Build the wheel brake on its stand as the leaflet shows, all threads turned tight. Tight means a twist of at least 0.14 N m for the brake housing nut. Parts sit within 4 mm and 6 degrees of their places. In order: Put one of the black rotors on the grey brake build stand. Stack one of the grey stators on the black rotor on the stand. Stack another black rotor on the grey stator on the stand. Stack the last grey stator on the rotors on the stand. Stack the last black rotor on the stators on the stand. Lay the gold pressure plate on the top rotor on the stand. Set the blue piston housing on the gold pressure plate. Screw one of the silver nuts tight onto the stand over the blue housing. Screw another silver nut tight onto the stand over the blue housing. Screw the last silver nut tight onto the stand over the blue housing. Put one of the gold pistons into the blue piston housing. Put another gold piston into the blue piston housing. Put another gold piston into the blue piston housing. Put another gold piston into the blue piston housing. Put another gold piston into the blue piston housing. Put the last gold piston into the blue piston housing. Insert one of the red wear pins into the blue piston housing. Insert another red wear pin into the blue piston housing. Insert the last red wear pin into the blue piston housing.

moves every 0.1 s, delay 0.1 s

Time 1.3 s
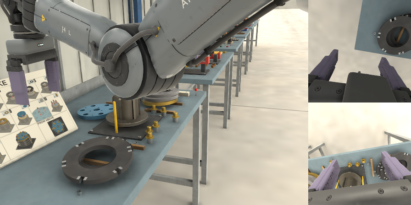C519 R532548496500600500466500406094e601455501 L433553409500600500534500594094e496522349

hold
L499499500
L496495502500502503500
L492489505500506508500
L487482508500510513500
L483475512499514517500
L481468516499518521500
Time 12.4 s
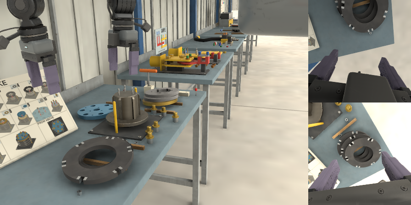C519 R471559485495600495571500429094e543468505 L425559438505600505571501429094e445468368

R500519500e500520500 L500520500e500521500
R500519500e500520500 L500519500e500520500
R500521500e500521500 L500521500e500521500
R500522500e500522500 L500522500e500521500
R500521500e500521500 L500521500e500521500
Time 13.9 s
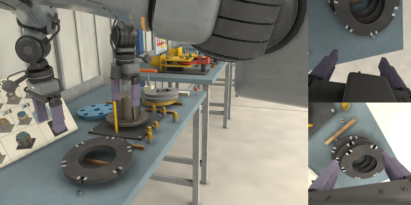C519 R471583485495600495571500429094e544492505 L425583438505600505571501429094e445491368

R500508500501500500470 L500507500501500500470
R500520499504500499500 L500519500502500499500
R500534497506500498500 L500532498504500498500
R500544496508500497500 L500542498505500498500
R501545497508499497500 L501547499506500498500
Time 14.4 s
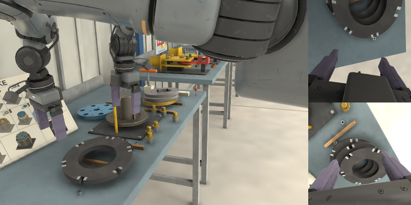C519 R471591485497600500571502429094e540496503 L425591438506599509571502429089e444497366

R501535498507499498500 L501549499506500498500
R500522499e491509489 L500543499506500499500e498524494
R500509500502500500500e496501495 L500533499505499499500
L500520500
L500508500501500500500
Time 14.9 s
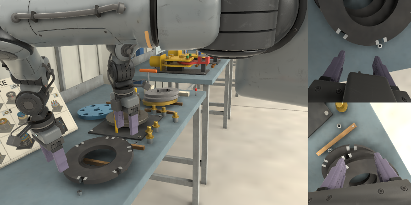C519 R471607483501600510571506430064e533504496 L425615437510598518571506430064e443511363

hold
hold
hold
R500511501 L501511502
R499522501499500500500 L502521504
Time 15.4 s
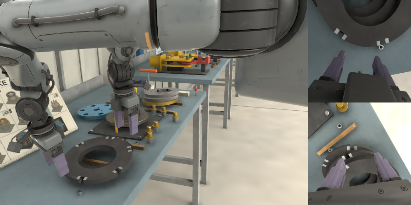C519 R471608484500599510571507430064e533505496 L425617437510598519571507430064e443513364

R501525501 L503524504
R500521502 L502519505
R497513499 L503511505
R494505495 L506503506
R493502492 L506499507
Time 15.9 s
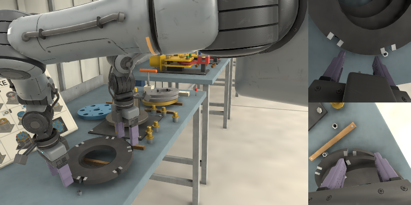C519 R470618484500600509571506430064e531512493 L427627440510598519571506430064e445519368

R493501492 L507498508
R493501491
hold
hold
R492492490 L507489507
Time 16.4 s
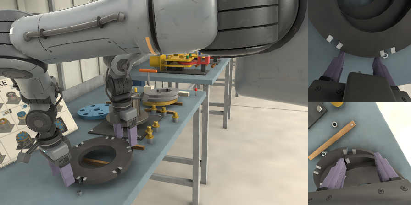C519 R470618483503599511572506430064e530512491 L427627440508598517572506431064e445519369

R490483488 L505479506
R484474485497502504500 L497469504502502499500
R479470481495503504500 L490464502500503499500
R474466477494503504500 L484459499499504499500
R470463475493504505500 L479454497499505499500e500470502
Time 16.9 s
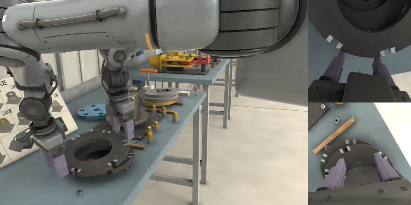C519 R466608479502600509570505429064e528506489 L422614437507599514570505429064e443509366

R466462472493505505500 L475452494499505499500
R464463471493505505500 L474454493498505499500
R464466469493504505500 L474458492498505499500
R464468470493504505500 L475460492499505499500
R468473473494504505500 L480467495499504499500
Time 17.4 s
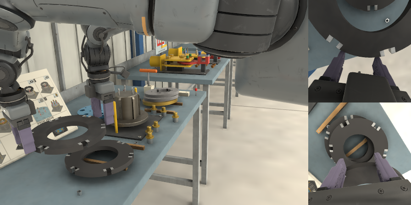C519 R453591470499600502565502424064e523501479 L406593430504600506565502424065e444498369

R474479478495503505500 L487476498500503498500
R483488486496502504500 L498487504501502497500
R489494491
hold
hold
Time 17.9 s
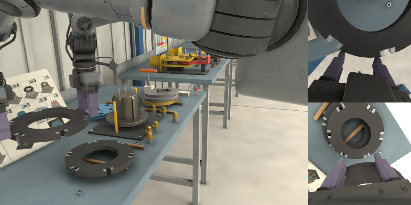C519 R445584464498600498562500421064e519500468 L397583426503600502562500422065e446494374

hold
hold
B501496500
B503488501
B506480501
B508473502
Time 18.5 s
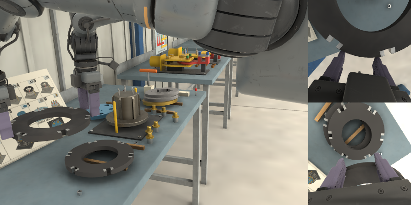C519 R446584466497600497562500422064e520500470 L398583428503600502562500422065e447494375

B510466502
B512459502
B514453503
B515448503
B516444503
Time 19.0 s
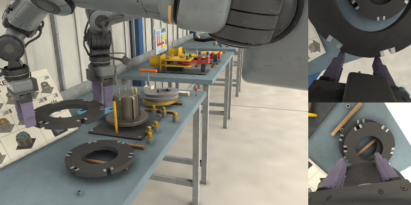C519 R453584487498600498563500422064e527500490 L406583448503600502563500422065e455494394

B518440503
B519437504
B519435504
B519434504
R492497492 B519434504
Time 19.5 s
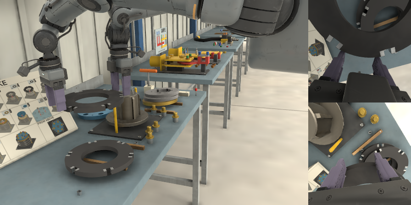C519 R465584519498600498564500423064e538500522 L417583480503600502564500423065e467494426

B519435504
B519437503
B518440503
B516443503
B515448503
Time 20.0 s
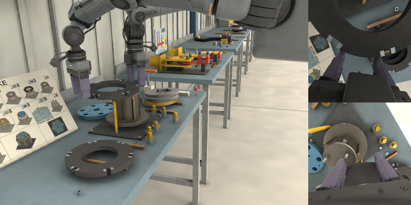C519 R477584556498600498565500424064e551500563 L430583516503600502565500424065e482494465

B514453503
B513458503
B511464502
B508472501
B506479501
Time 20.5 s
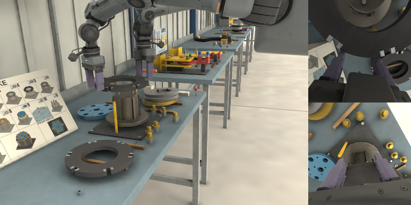C519 R483584575498600498565500424064e557500582 L437583535503600502566500425065e489494483

B504486501
hold
hold
hold
hold
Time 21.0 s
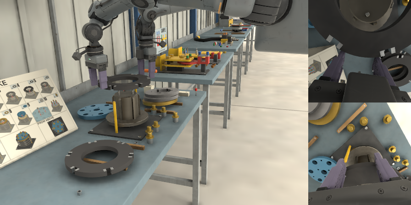C519 R485584579498600497566500425064e559500588 L438583539503600502566500425065e491494490

hold
hold
hold
R493508493 L509510511
R494520494 L509522512503502497500
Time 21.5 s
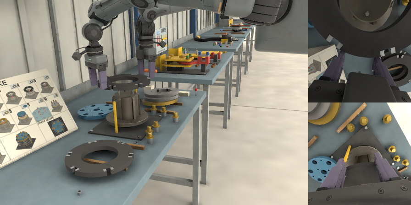C519 R485585579497600498566500425064e559501588 L438585539503600502566500425065e491495490

R495523493 L510525511
R493519493497501503500 L509521510
R491512493 L507515510
R492508493 L507510510
R492506492 L508507509
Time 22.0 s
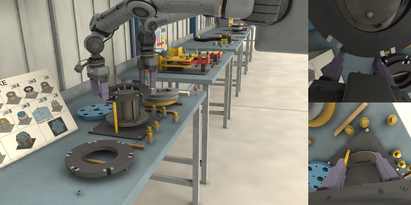C519 R485596580498600498565500424064e558508588 L439596540503600502565500424065e491502491

R492505492 L508506509
L507503509
L507500510
hold
R492497493
R492499492 L508500509
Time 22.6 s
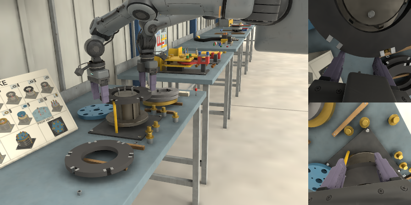C519 R485598580498600498565500424064e558509587 L439598540503600502565500424065e491503492

R492507492 L508509509
R492517492 L508519509
R493523492 L508525509
R492525493 L508527510
R492526493 L507528510
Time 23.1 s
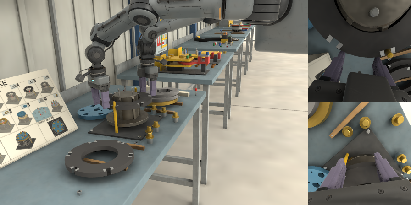C519 R486608580498600497565500424064e558517583 L439607540503600502565500424065e491510494

R492524492 L507527509
R492520492 L508522509
R491515493e501513487 L508516509
R491510493e500507494 L507512509
R491506493e500502500 L507508510
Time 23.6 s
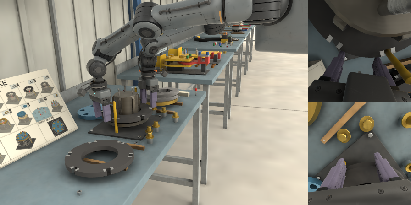C519 R486620579498600497565499424064e558525576 L439619539503600502565500424065e493518497

R491502493e500499501 L507504510
R491499493
hold
L509501509
hold
R494499493 L508501508
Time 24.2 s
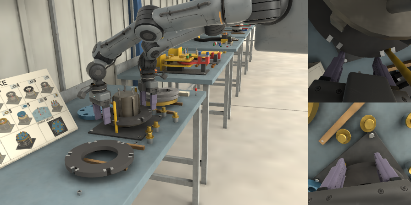C519 R485622580497600497565499424064e558525577 L439621540503600503565500424065e494520499

R499499498 L503500504
R504496503 L499498499
R506485508 L497488498
R506474513499499501500 L497476497501499499500
R508466518500497500500 L498463499501498499500
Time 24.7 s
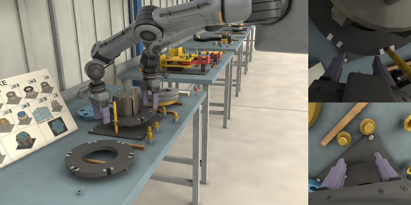C519 R487617582495600496565500424064e560517592 L438618540505600504565500424064e493517497

R511462525500496500500 L500456500500497499500
R513460528499496500500 L502453502500497500500
R515460529500496500500 L504453504500497500500
R514460527500495500500 L509455508499497500500
R513462527499495499500 L516461516499497499500
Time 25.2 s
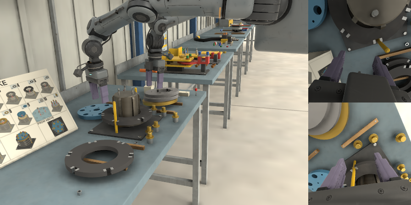C519 R494598594494600495570501429064e567504609 L438596540505600505568501427064e490503491

R511468523499496499500 L524473526500497499500
R508477516e510480510 L530486532500497500500
R505489508500499500500e505487504 L533495533500497500500
Re501498501 L532499533500497500500
R500500500 L526500528
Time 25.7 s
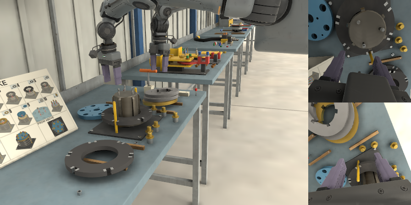C519 R499583604495600494574500433064e574492617 L453583554504600505573500431064e491495492

L519500520500498500500
L510500510
L503500503
L500500500
hold
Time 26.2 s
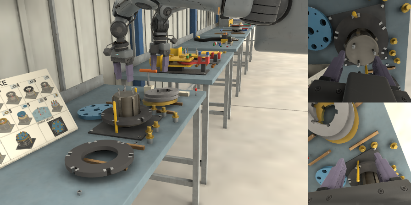C519 R499583604495600494574500433064e574493617 L462583563504600505575500433064e493495496

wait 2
B500498500
B502491502
B504480505
B506469507
R501499503 B508460509
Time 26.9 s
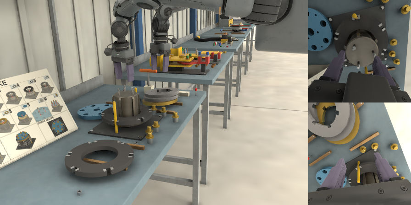C519 R500583608495600494575500434064e575493624 L463583566504600505575500434064e496495502

B510453511
B511446512
B512441513
B513438514
B513437515
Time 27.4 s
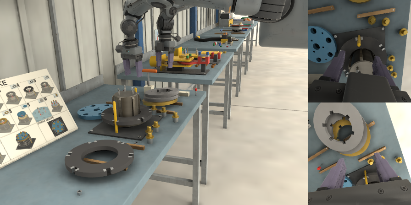C519 R508583631495600494578500437064e582492651 L472583587504600506578500438064e508495525

B513437515
B513438514
B512442513
B511448512
B509455511
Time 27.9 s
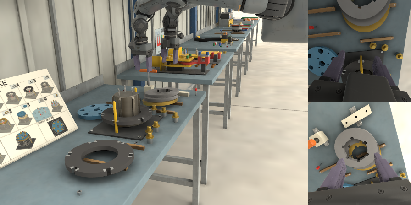C519 R514583656496600494581500441064e586492676 L481583610504600506581500442064e519495547

B508463509
B506472506
B504482504
B501492502
hold
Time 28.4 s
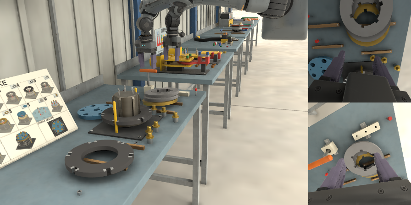C519 R516583671496600494583500444064e588492693 L485583624504600506583500444064e525495562

hold
hold
hold
hold
hold
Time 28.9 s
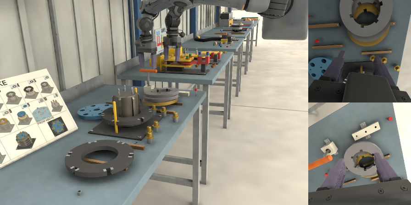C519 R517583670496600494583500444064e589492693 L485583623503600506583500444064e525495562

R500512501499500499500 L500510500499500499500
R500524501498500499500 L500522501498500499500
R501536501497500498500 L501534502497500498500
R500542502497500497500 L501540502497500497500
R500545503497500497500 L500542502496500497500
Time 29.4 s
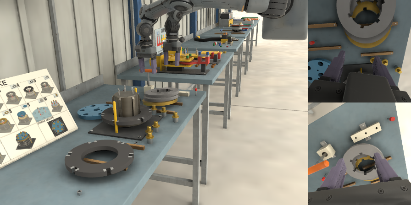C519 R517595671498600490583496444064e586503691 L485594624506600502583496444064e527504570

R500543502496499498500 L499540502496500498500
R500535502497499499500 L500532503497500499500
R500525501498500499500 L501522501498499499500
R499512500 L499511500
R500504500
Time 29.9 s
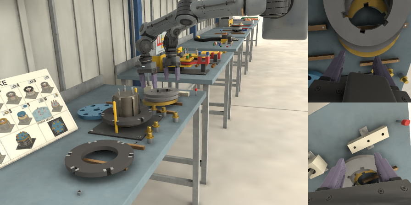C519 R517613672502599485583490445064e584514686 L486611625510599497583490445064e532516582

hold
hold
R499510498 L501511500
R499520497501500500500 L502522500501500499500
R502524497 L504526499
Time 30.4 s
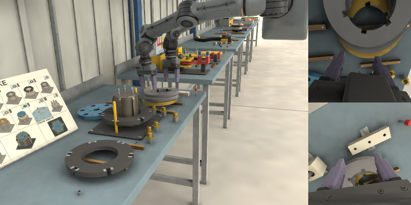C519 R516617671502599485583490445064e584518683 L485615625510599497583490445064e534520584

R501521497 L503522500
R498512496 L502513503
R496504493 L503505507
R495500493 L504502508
R495500492 L505501508
